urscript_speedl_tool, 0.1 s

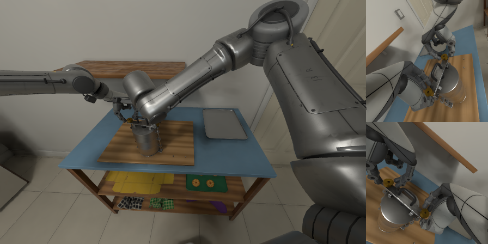R -120 341 431, 0 100 0, 11 0 99, 27, tips 15 29 134, 25 72 135, 7 73 136, -11 44 71. L -252 339 461, -1 100 0, -78 -1 -63, 27, tips 15 -30 134, 26 -75 136, 7 -73 135, -11 -44 64. Base. Head -14 38. Camera 553, 0 62 79, 100 0 0

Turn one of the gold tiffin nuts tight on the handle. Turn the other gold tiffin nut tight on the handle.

speedl(in_tool([-0.006, 0.005, -0.001, 0.02, -0.01, -1.41]), a=5) # right
rq_move(188) # right
set_thumb([0.000, 0.000, 0.000]) # right
set_index([0.000, 0.000, 0.000]) # right
set_middle([0.000, 0.000, 0.000]) # right
set_ring([0.000, 0.000, 0.000]) # right
speedl(in_tool([-0.004, -0.007, -0.001, -0.02, 0.05, -1.39]), a=5) # left
rq_move(188) # left
set_thumb([0.000, 0.000, 0.000]) # left
set_index([0.000, 0.000, 0.000]) # left
set_middle([0.000, 0.000, 0.000]) # left
set_ring([0.000, 0.005, 0.009]) # left
set_base([0.000, 0.000, 0.00])
set_head([0.00, 0.00])
